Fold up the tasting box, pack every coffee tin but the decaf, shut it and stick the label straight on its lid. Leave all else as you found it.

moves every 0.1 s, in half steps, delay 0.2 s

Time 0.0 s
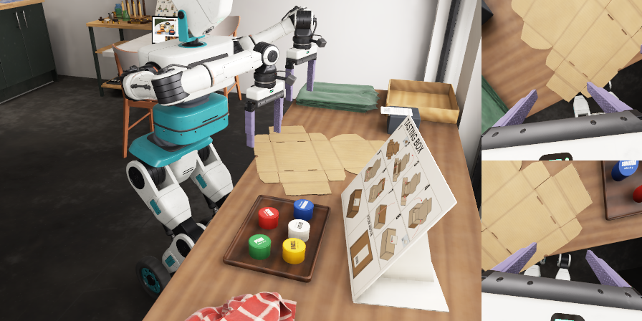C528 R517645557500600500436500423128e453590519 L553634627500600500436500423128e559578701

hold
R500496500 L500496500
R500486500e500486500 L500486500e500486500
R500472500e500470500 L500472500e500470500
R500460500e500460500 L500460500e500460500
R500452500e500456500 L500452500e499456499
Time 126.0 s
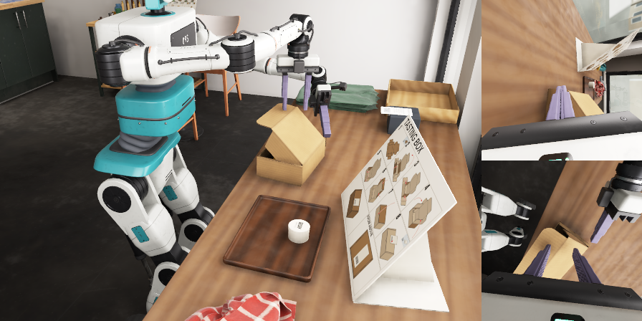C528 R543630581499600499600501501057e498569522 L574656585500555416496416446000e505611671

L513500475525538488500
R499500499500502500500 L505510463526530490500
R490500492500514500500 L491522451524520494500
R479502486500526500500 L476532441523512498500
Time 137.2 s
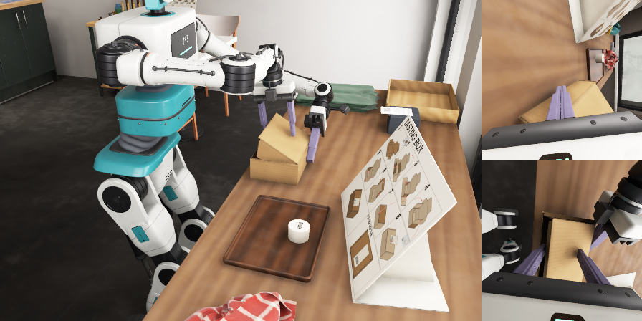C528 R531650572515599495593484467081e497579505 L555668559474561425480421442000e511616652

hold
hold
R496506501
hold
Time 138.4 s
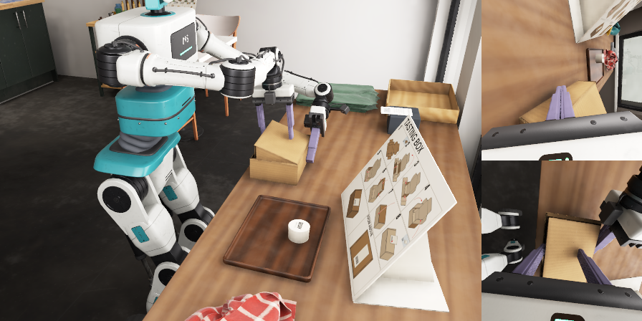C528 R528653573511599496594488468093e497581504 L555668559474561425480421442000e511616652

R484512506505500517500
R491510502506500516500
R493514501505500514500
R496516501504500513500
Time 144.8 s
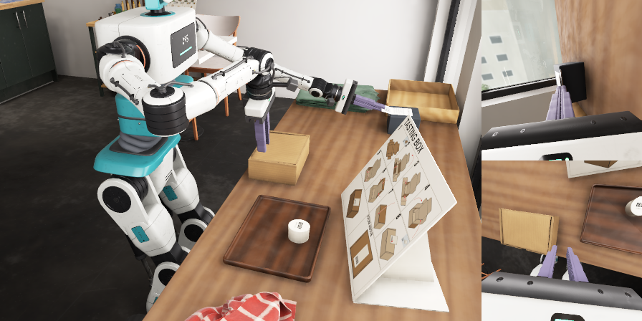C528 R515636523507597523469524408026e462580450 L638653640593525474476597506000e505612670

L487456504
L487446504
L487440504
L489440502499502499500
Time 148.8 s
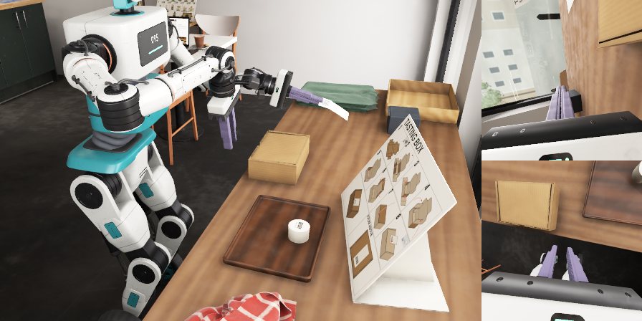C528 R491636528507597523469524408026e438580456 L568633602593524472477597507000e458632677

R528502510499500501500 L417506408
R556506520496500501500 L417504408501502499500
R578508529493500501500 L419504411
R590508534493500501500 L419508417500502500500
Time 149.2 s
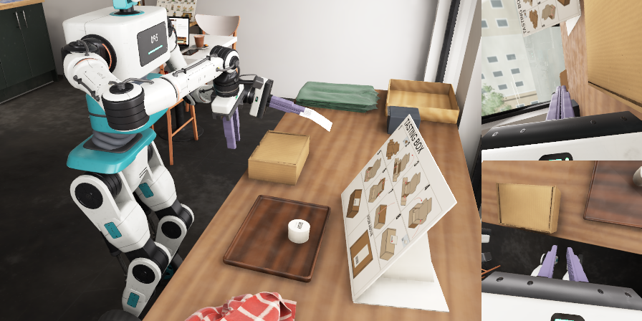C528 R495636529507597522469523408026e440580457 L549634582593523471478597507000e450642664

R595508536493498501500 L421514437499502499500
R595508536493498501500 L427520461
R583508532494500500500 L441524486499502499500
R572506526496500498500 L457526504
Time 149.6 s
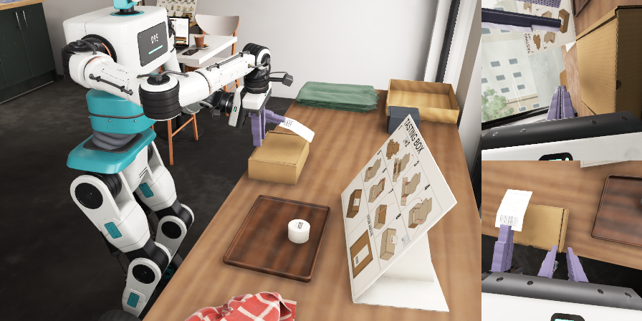C528 R517638538504599517469517406026e460580476 L530637566593522470479598507000e438649649

R559506520496500498500 L477518507499500499500
R543504515496500498500e525486545
R524502508e513488523
Re501498504 Le499498501
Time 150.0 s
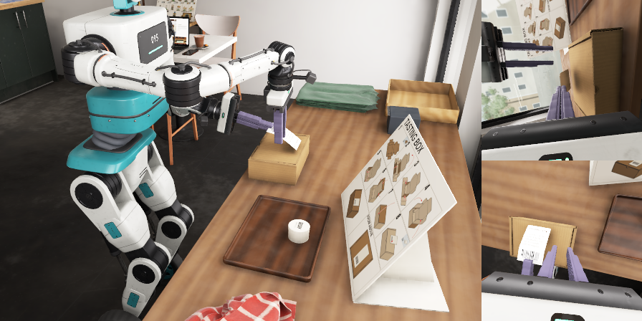C528 R530640543503599513469514406026e467578489 L524640567593521470480598506000e433650652

hold
L499500499
hold
hold
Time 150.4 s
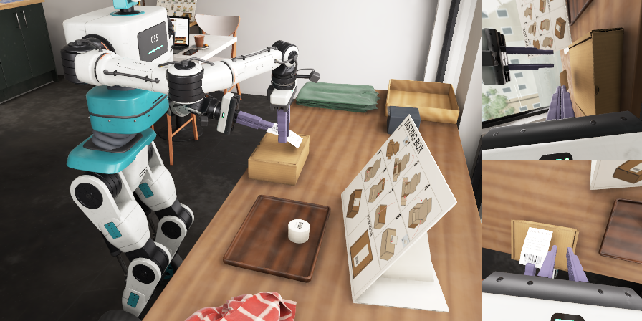C528 R531639543504599513469514406026e468578490 L524640566593521470480598506000e432650652

hold
R515506519496500501500 L496516498
R529514541490500501500 L493532498
R537520558486500502500 L493536501500500497500
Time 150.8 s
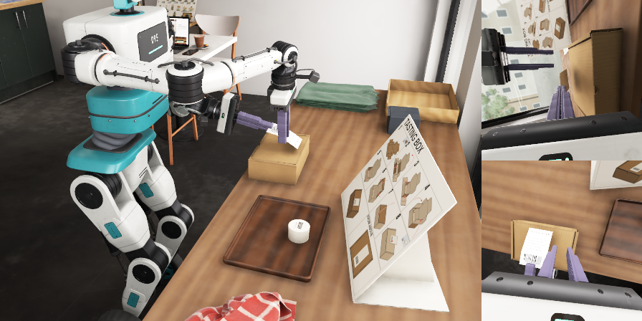C528 R532640544504599512469513406026e469578493 L524641566593521470480598506000e432650652

R540522561484500501500 L493530501
R536528554486500499500 L493528501499502499500
R526534541489500499500 L491524502
R515538522 L494520503500500500500
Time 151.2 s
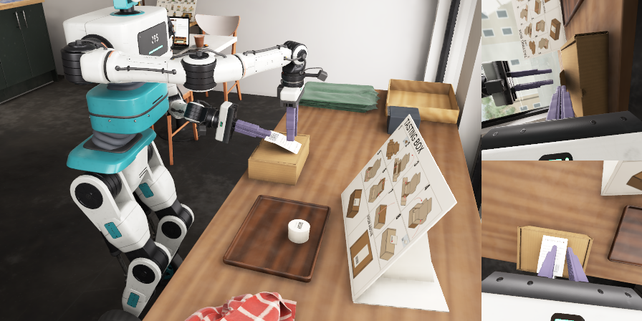C528 R539644556502600503469503405026e474577511 L522648566593519470482598506000e429650653

R505538506 L496514501
R503536497 L499508499
R501532501
R501522501
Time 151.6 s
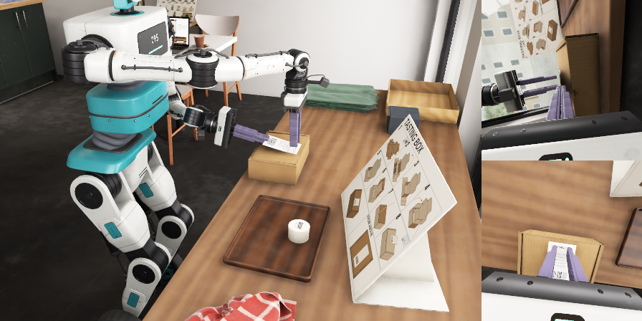C528 R542653560502600499469500405026e474580526 L521652567593519469482598506000e427650655

R500514500
R500512500 Le518498508
Le533494516
L500500500500500500510e537494517
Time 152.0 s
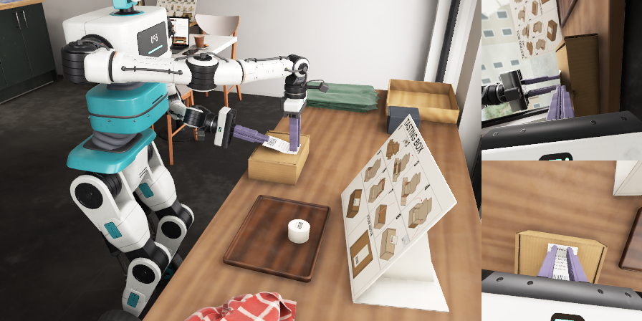C528 R542656560503600499469500405026e474583526 L521652567593519469482598506000e427650655

L500498500e525496510
L500496500e510498505
L500496500
L497498503
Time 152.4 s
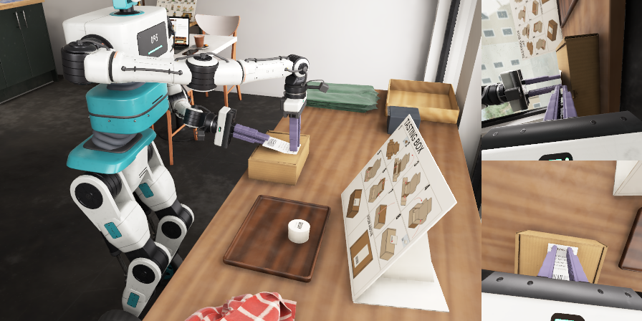C528 R542656560503600499469500405026e474583526 L521651567593519470482598506010e434648657

L480496508
L461490517500500500504e487494525
L474482537503508506500e508480560
L501474558506518513507e532462592
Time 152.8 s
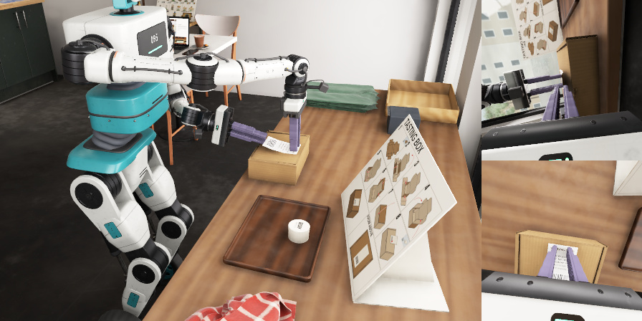C528 R542656560503600499469500405026e474583526 L518650568593519469482598506014e433648658

R500500500 L519464577510524517500e554432622
R500488500 L520458587510528520506e561398639
R484488506 L516458583509528519500e554374634
R463496512e501498448 L511462574510526517503e542354618
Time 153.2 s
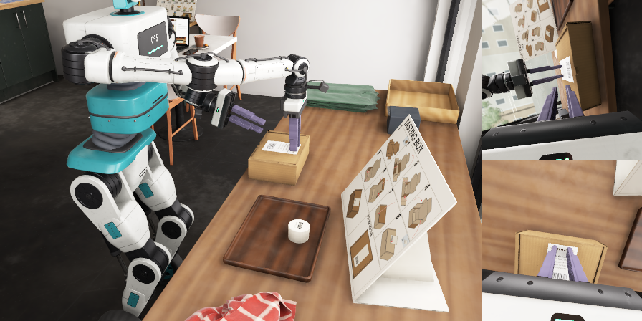C528 R542655560503600499469500405026e474582526 L518642584584533456472595516027e442633686

R467512508 L510470561508520515500e530356592
R486524502 L507478550505514512500e515372564
R496508501 L506490530504508507500e505424533
R497490500 L502498511e501474510
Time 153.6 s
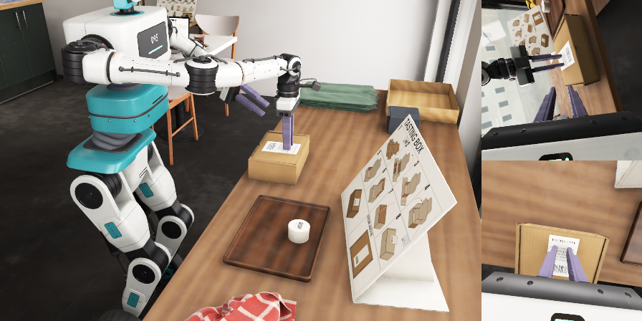C528 R537656562503600499469500405026e474582519 L520636597573543446466590526030e448609704

R484488506
R464494514 L500500500
R467512511
R487524504
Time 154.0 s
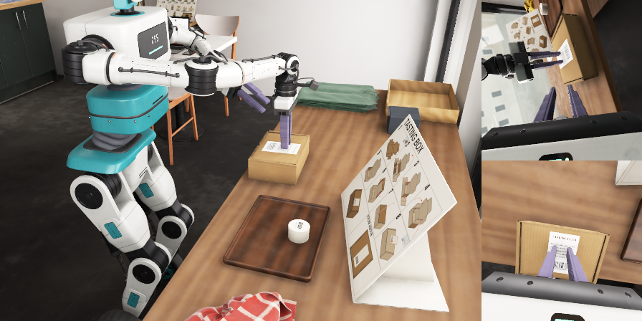C528 R532654563503600499469500405026e474583515 L520635600570545445465589528030e449599708

R499508499
R500488500
R483486505
R463496512e498494477
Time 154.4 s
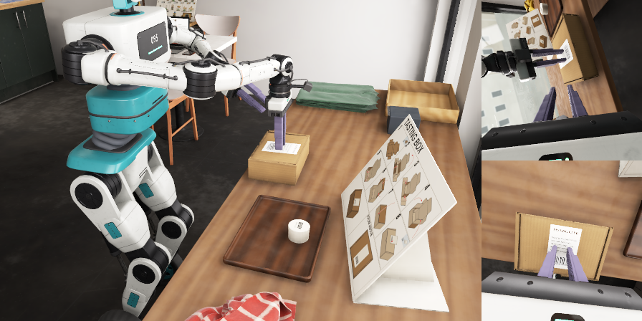C528 R531655563503600499469500405026e473583514 L521635600570545445464589528030e449599708

R467514511
R487524504
R499508501
R500488500
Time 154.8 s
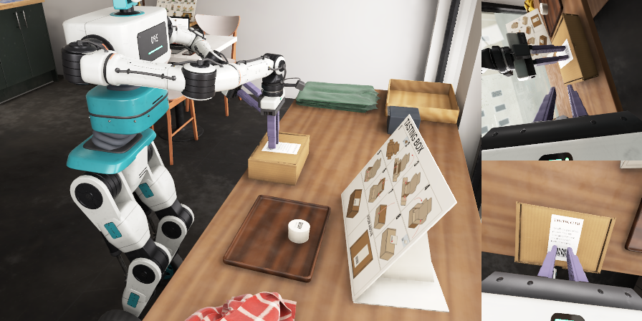C528 R525656565503600499469500405026e473583510 L520635600570545445465589528030e449599708

R483486505
R463496512
R468514510
R487526504
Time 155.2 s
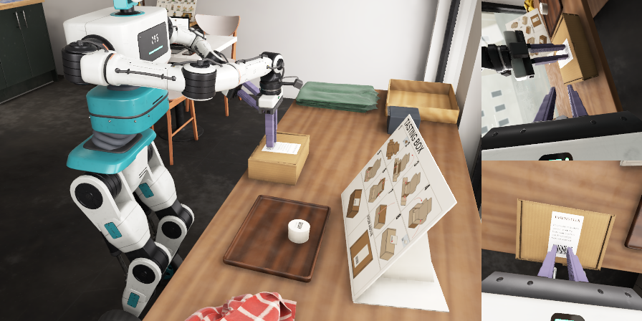C528 R522654566503600499469500405026e473583509 L520635600570545445464589528030e449599708

R499520501
hold
R500516500
hold
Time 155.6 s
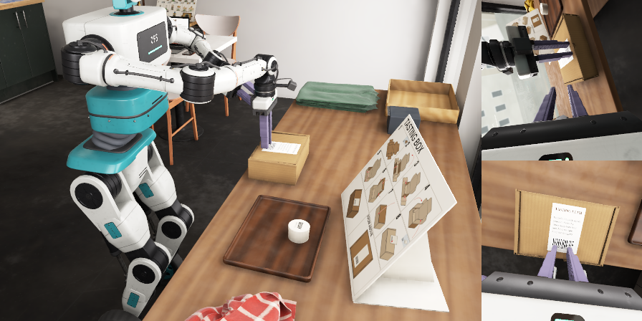C528 R519656567503600499469500405026e472584508 L520635600570545445465589528030e449599708

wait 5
L503502500
L506502500
hold
hold
L500500500
R500514500 L500500500500500500540
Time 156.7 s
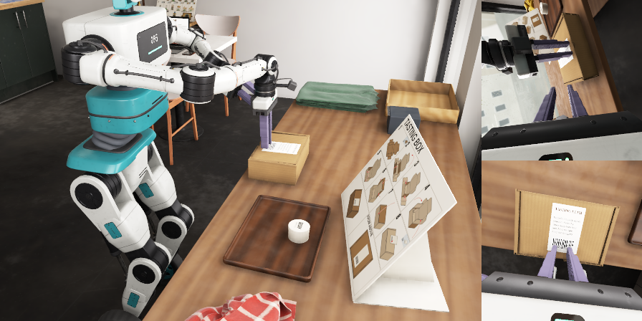C528 R519656567503600499469500405026e472584508 L521635600570545445465589528030e449600708

R499490499 L503502500500500500540
R499456493501500501518 L503502500501500501540
R495436462504500499500e491466449 L500500500500500500540
R485442421510500499535e476470405 L497498500500500500540
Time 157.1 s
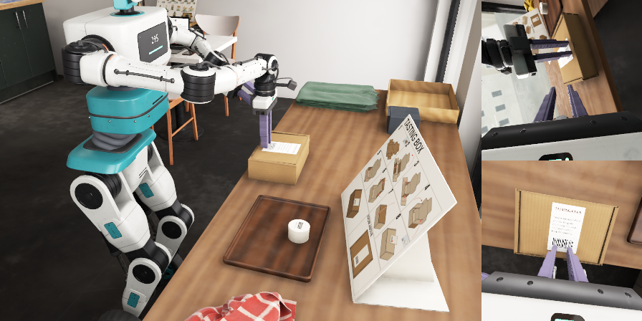C528 R519652566503600499469500405026e472583507 L521635600570546445464589528030e449600708

R479456400513500499500 L499500499500500500535
R481462396511500501540 L501500499
R481466404508500500522
R483472416508500500511
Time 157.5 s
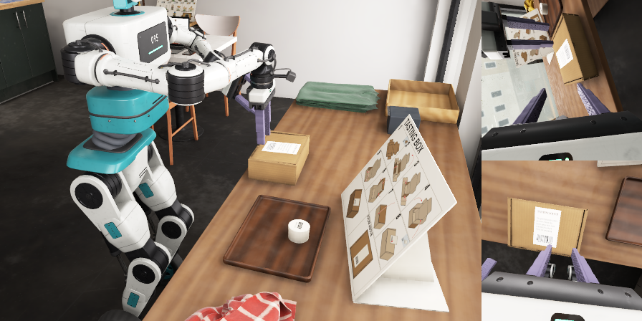C528 R516642547504600507469508405069e465578484 L521635600570545445464589528080e449599708

R488480433508500500500
R490484450506500500500
R494490470
R498496489
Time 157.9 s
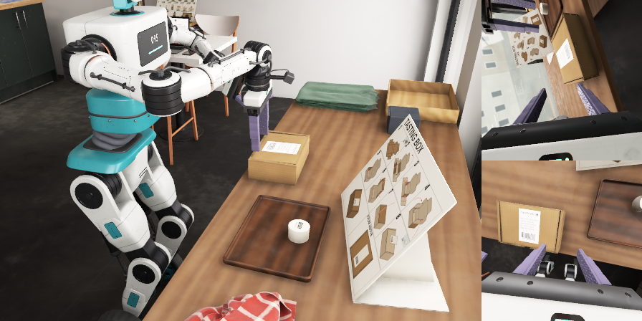C528 R512636531505599513469514406080e455578471 L521635600570545445464589528080e449599708

hold
hold
hold
hold
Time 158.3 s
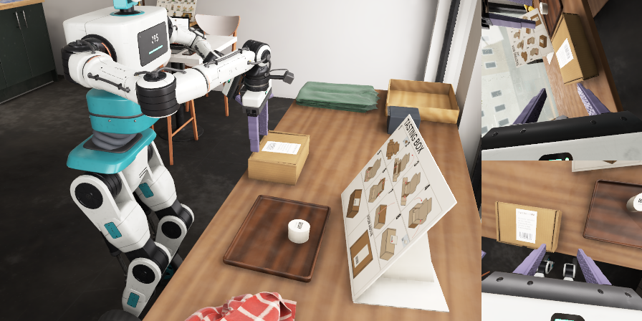C528 R512636530505599513469514406080e455578470 L521635600570545445464589528080e449599708

hold
hold
hold
L497500500
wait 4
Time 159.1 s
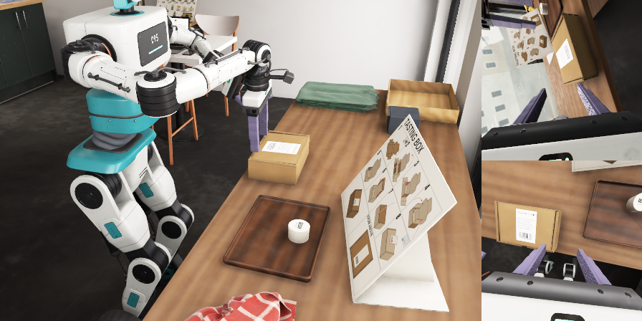C528 R512636530504599513469514406080e455578470 L520635600570545445464589528080e449599708

hold
hold
hold
hold
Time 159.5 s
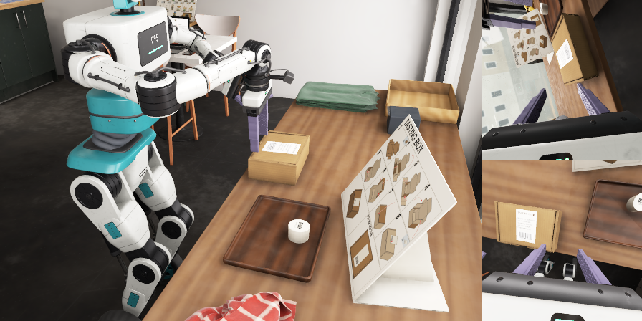C528 R512636530504599513469514406080e455578470 L520635600570545445464589528080e449599708

hold
hold
hold
hold
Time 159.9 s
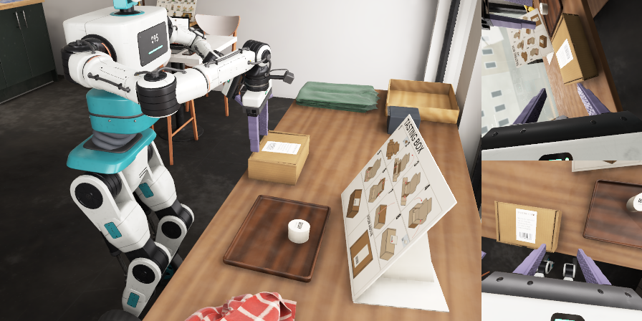C528 R512636530504599513469514406080e455578470 L520635600570545445464589528080e449599708

done
